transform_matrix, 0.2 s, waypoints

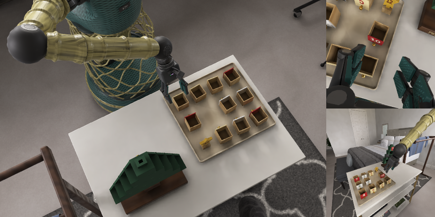R 661 -78 154, 44 -7 -90, -14 -99 1, 66. Base. Camera 1206 -472 1491, -36 21 -91, 62 78 -6
matrix: 0.890 -0.138 0.435 0.661 -0.120 -0.990 -0.069 -0.078 0.441 0.009 -0.898 0.154; gripper: 0.066
base: 0.000 0.000 0.000

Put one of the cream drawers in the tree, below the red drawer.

matrix: 0.882 -0.187 0.432 0.635 -0.168 -0.982 -0.081 0.003 0.439 -0.001 -0.898 0.115
base: 0.000 0.000 0.001
